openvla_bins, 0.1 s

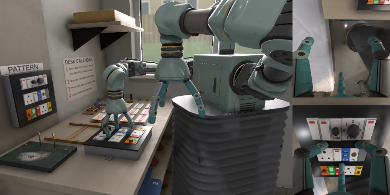R -123 146 817, 2 97 25, 72 -19 67, 78, tips 0 -46 146, 41 25 146, -39 24 145. L 73 38 536, 3 97 24, -26 -23 94, 142, tips 0 82 147, 71 -41 147, -71 -41 147. Base. Camera 398, -3 -97 -24

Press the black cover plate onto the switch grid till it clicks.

128 128 128 128 128 128 144 128 126 128 130 129 128 126 129 128 128 128 128 128 128 128 255 128 128 128 128 128 128 128 128 128 128 128 128
